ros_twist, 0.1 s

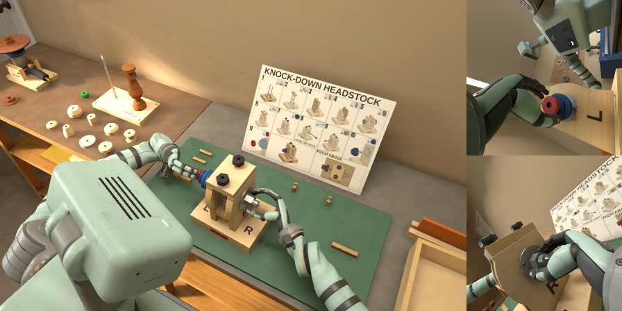R 460 -14 146, -13 99 -3, 98 13 18, 39, tips 12 14 104, 20 64 105, 6 65 105. L 468 168 148, 7 -99 -14, 64 15 -75, 44, tips 12 -11 105, 20 -67 106, 5 -68 105. Base. Camera -18 -257 908, 58 36 -74, 50 -87 -3

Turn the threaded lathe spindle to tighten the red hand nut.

right_twist: {linear: {x: 0.000, y: 0.000, z: 0.000}, angular: {x: 0.00, y: 0.00, z: 0.00}}
right_gripper: {position: 0.035}
right_thumb: {thumb_x: -0.002, thumb_y: 0.039, thumb_z: 0.000}
right_index: {index_x: 0.000, index_y: -0.016, index_z: 0.001}
right_middle: {middle_x: 0.000, middle_y: -0.021, middle_z: 0.000}
left_twist: {linear: {x: 0.000, y: 0.000, z: 0.000}, angular: {x: 0.00, y: 0.00, z: 0.00}}
left_gripper: {position: 0.041}
left_thumb: {thumb_x: 0.001, thumb_y: -0.031, thumb_z: 0.000}
left_index: {index_x: 0.000, index_y: 0.029, index_z: 0.000}
left_middle: {middle_x: 0.000, middle_y: 0.032, middle_z: -0.003}
cmd_vel: {linear: {x: 0.000, y: 0.000}, angular: {z: 0.00}}
